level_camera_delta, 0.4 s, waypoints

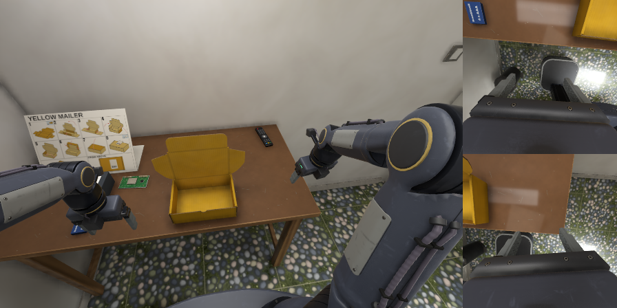R 256 561 452, -7 97 24, 96 0 30, 80. L -333 551 262, 0 100 0, 99 0 14, 100. Base. Camera 766, 0 70 71, 100 0 0

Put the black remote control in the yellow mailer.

R498502504500500500500 L498502504500500500500 B594511498
